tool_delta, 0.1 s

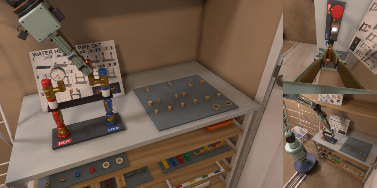R -220 321 672, 44 88 16, -34 0 94, 23. Base. Camera 623, -2 55 83, 100 4 0

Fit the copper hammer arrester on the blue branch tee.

R503500505500501500489 B500500500
